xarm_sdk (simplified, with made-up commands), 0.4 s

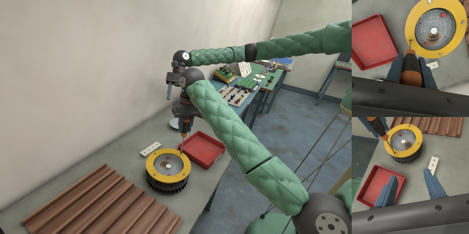R 833 -241 266, 8 70 -71, 99 -10 0, 50. L 783 -54 224, 0 0 -100, 95 32 0, 27. Base. Camera 841 551 658, -2 -85 -53, -100 -3 9
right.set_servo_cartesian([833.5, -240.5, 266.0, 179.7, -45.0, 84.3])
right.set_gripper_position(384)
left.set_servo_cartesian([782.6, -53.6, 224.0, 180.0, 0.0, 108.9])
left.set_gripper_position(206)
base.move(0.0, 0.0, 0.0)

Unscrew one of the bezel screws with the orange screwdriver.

right.set_servo_cartesian([833.3, -240.9, 266.2, 179.7, -45.1, 84.3])
left.set_servo_cartesian([782.3, -53.9, 231.6, 179.9, -0.2, 74.4])
left.set_gripper_position(1)
base.move(-0.1, -0.1, 0.0)
